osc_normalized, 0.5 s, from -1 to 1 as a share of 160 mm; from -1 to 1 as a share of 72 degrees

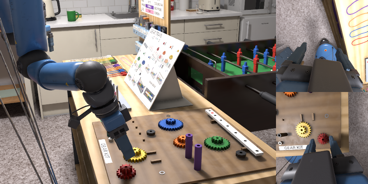R 190 -536 87, 34 -8 -94, -24 -97 -1, 45. L 349 538 154, 0 0 -100, 60 -80 0, 94. Base. Camera -214 -1207 524, 52 78 -34, 83 -56 -3

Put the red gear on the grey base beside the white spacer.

[-0.003, 0.004, -0.145, 0.000, -0.001, -0.010, 0.04, 0.000, 0.000, 0.000, 0.000, 0.000, 0.000, -1.00, 0.000, 0.000, 0.000]
